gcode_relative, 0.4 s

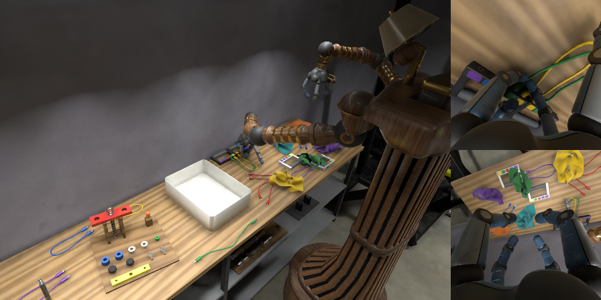R 561 -131 484, 5 -6 -100, 79 61 1, 60, tips 0 -40 179, 40 0 179, 0 39 179, -39 0 179. L 805 156 18, -1 7 -100, -99 -14 0, 163, tips 0 149 154, 9 2 178, 0 -34 132, -13 0 179. Base. Camera -479 1331 1170, 66 -52 -54, -59 -81 5

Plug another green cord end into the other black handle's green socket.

T1 G91 G1 X0.1 Y-0.8 Z-0.1 A0.0 B0.0 C0.0 S59.9
T2 G91 G1 X10.3 Y0.9 Z2.5 A2.9 B0.2 C-0.4 S163.6
T2 M100 (index) -0.3 -8.4 -0.5
T2 M100 (ring) 0.8 -1.1 -0.1
